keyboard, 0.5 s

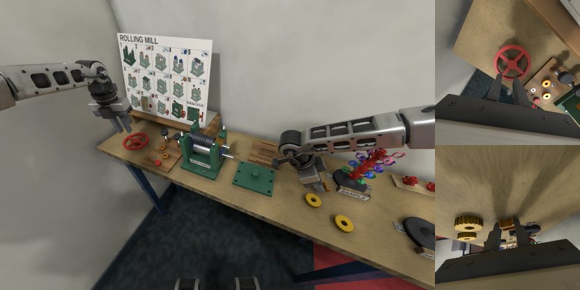R 339 434 260, 65 75 -15, 22 0 97, 28. L -363 350 449, 0 100 0, 100 0 1, 24. Base. Camera 1291, 0 70 72, 100 0 0

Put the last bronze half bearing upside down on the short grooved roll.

R> a12 r47 s1 i5 j25 x10
